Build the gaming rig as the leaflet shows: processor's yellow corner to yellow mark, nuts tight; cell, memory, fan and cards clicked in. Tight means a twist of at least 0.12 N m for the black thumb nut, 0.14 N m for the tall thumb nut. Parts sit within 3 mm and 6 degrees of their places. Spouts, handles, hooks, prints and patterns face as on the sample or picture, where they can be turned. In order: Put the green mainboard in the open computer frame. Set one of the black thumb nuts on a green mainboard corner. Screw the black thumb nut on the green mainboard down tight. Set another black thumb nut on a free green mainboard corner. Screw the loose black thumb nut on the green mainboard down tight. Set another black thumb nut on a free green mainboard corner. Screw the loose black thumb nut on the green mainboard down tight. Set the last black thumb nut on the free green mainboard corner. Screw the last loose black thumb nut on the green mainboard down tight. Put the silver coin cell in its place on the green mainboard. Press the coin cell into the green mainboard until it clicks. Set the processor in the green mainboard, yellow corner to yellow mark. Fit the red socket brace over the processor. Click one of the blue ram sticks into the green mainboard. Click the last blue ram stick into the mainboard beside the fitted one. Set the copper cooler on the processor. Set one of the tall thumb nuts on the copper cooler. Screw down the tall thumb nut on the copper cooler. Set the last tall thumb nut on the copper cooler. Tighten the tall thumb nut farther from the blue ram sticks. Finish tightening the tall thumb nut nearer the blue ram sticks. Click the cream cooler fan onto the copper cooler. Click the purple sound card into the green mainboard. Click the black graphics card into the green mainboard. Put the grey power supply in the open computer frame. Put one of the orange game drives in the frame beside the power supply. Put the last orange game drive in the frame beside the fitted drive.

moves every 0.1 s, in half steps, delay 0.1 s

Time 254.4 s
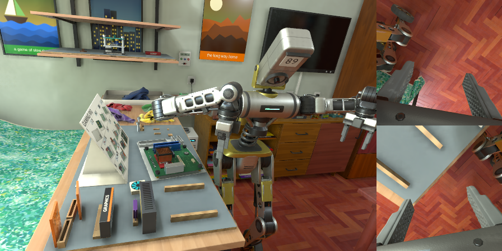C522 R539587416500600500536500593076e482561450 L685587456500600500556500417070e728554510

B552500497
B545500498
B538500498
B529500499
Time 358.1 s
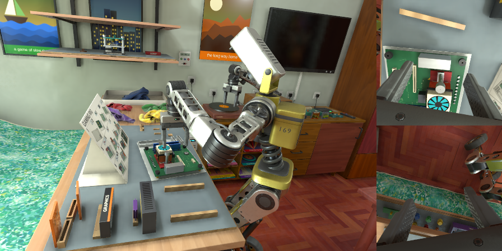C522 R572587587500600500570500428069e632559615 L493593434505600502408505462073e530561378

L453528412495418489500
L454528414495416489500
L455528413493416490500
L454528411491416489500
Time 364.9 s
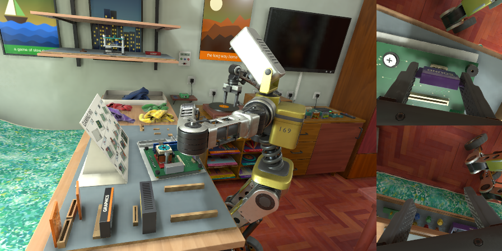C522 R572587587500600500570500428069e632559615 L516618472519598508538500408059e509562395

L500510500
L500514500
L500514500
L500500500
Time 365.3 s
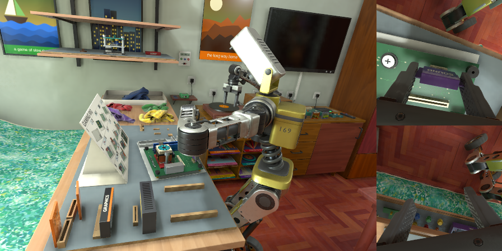C522 R572587587500600500570500428069e632559615 L516619472519598508538500408059e509563395

hold
hold
hold
hold
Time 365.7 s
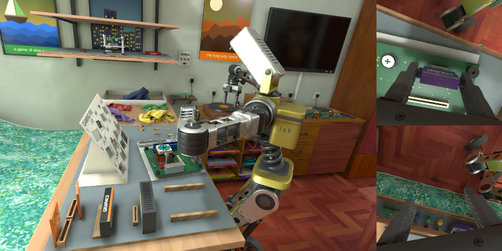C522 R572587587500600500570500428069e632559615 L516619472519598508538500408059e509563395

hold
L498502501
L500512500
L499522498
L499528498
L499532498
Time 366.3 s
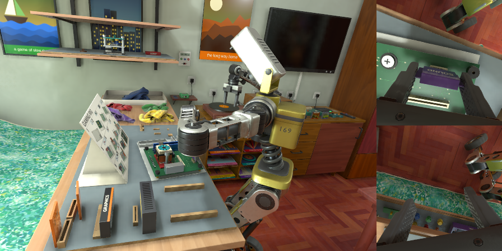C522 R572587587500600500570500428069e632558615 L516620472519598509538501408059e509563395

L499534498498498501500
L499534498
hold
hold
L499526498
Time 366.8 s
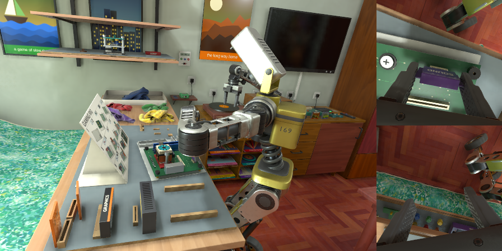C522 R572587587500600500570500428069e632559615 L516620472519598508538500408059e509563395

L499516498
L500508500
L498502501
hold
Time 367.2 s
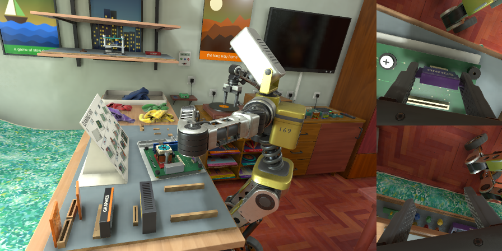C522 R572587587500600500570500428069e632559615 L516620472519598508538500408059e509563395

hold
hold
L498502501500500500512
hold
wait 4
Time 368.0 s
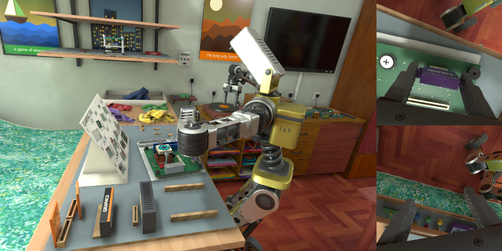C522 R572586587500600500570500428069e632559615 L516620472519598508538500408069e509563395

L500496500
L501468497
L497440493501504502500
L472436462502518504500
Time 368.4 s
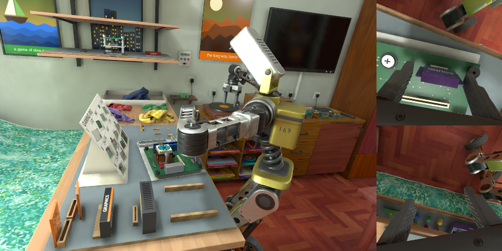C522 R572587587500600500570500428069e632559615 L516616471519598508538500408071e509561395

L444450427503532505500
L427470404506544508500
L422486397507552510475
L421496395505558511500
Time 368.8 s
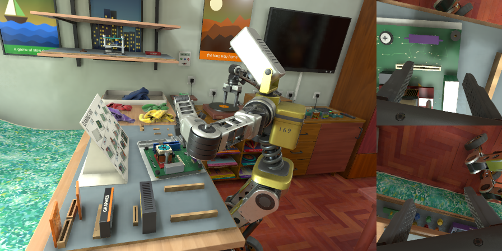C522 R572587587500600500570500428069e632559615 L504606456516598507513505401071e522561383

L422498397505560511500
L422498397503564512500
L422496397503566512500
L422496397501568511500
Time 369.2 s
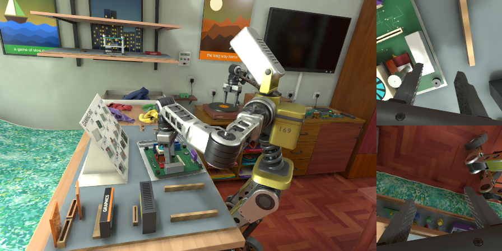C522 R572587587500600500570500428069e632559615 L487605434511599505468508406046e530561378

L422496397501568511500
L420496398501566511500
L419498396501564511500
L419498396498562510500
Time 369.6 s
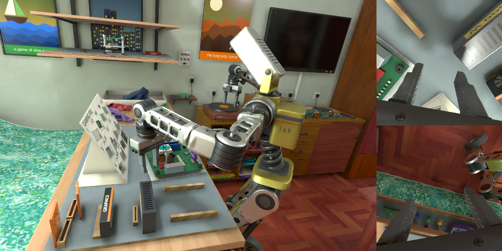C522 R572587587500600500570500428069e632559615 L471604412506600503427506432046e531560378

L420498398497558508500
L424500403497550508500
L431506413496540506500
L449520438495528504500
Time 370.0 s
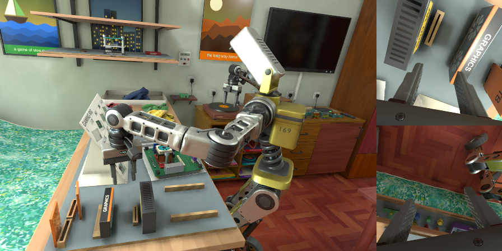C522 R572587587500600500570500428069e632559615 L455604390501600502406502465046e524561382

L468532464497518503500
L484526483497510503500
hold
hold
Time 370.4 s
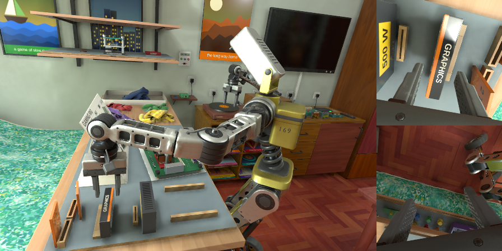C522 R572587587500600500570500428069e632559615 L449608383500600500403500476046e521561384

hold
L497520499
L497542499500498500500
L499554498
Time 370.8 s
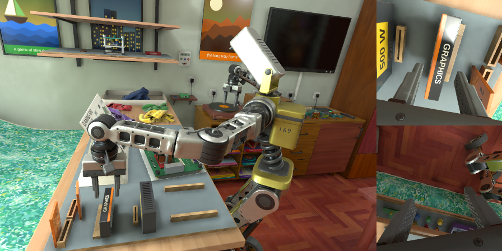C522 R572587587500600500570500428069e632559615 L449611383499600500403499476046e521562384

L500554500
L500546500
L500534500
L500518500
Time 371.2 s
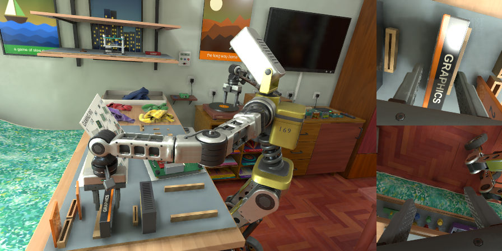C522 R572587587500600500570500428069e632559615 L448622383499600500403499475046e521563384

L500506500
hold
L500500500500500500460
L500500500500500500460
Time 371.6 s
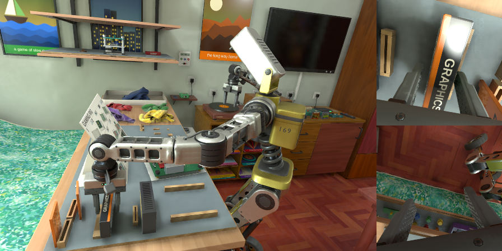C522 R572587587500600500570500428069e632559615 L448623383499600500403499475040e521563384

L500500500500500500473
hold
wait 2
L501468502
L507436506
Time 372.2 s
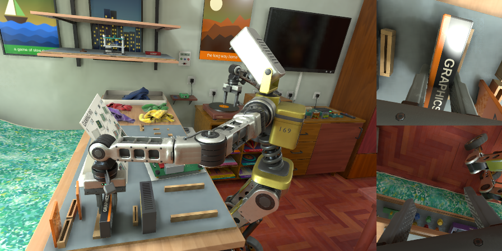C522 R572587587500600500570500428069e632559615 L448621383500600500403499475027e521563384

L523408520500498500500
L544398537
L565412556500496500500
L585436571502496499500
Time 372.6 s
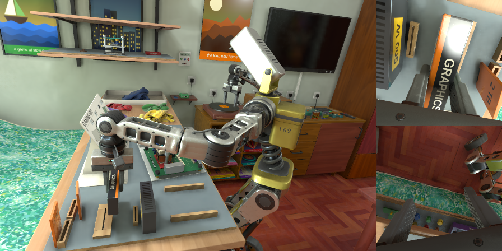C522 R572587587500600500570500428069e632559615 L457602390499600499404499474027e528560380

L595460582502496499500
L598476585501496497500
L602488587501494497500e545500479
L600494588e537504485
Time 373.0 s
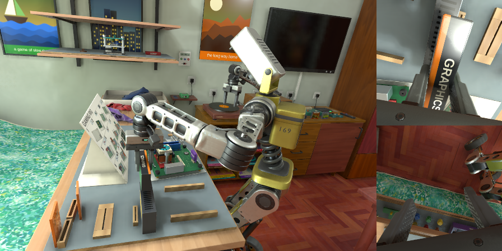C522 R572587587500600500570500428069e632559616 L477596408499600499405499470027e539559374

L597498592502496499500e524506491
L595500595501494497500
L587498603501494497500
L579498609501494497500
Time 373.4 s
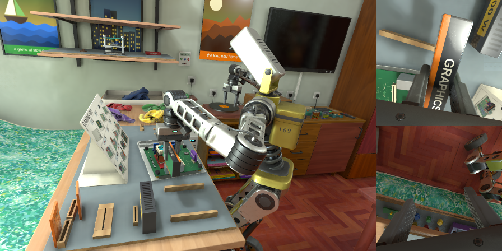C522 R572587587500600500570500428069e632559615 L497596428499600499406499467027e541560374

L563498617
L544500623502496499500
L515506628502496499500
L494516626501496497500
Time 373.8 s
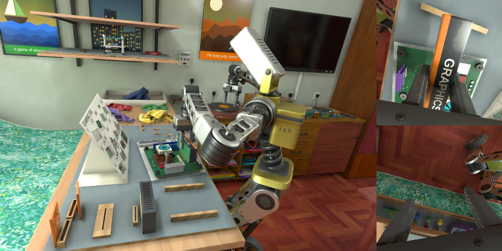C522 R572587587500600500570500428069e632559615 L506596453499600499407499464027e520560385

L487542605501496497500e408512587
L488566578e445516558
L493568543
L498558519
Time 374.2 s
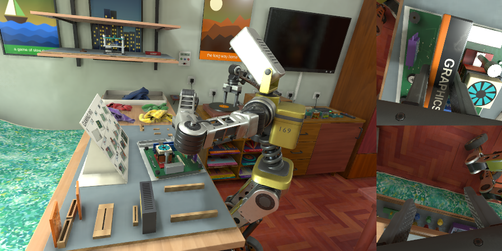C522 R572587587500600500570500428069e632559615 L503608470500600499408500462027e506563399

L501534506
L501510502500498500500
hold
hold
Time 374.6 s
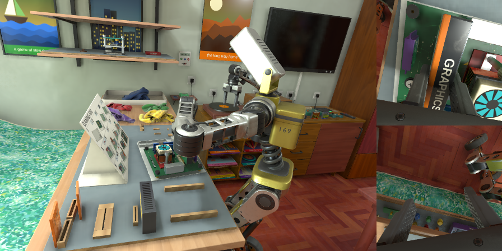C522 R572587587500600500570500428069e632559615 L503612470500600499408500461027e506565399

L500500500
L501502502
L501504502
L501506502
L500508500
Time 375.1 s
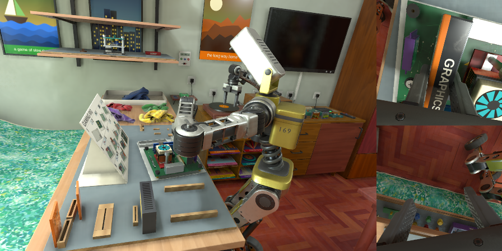C522 R572587587500600500570500428069e632559615 L503613471500600500408500461027e506565399

L500508500
L500508500
L500508500
L500508500
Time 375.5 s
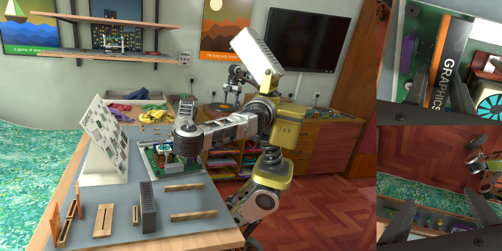C522 R572587587500600500570500428069e632559615 L503615471500600499408500461027e506566399

L500508500
L500508500
hold
hold
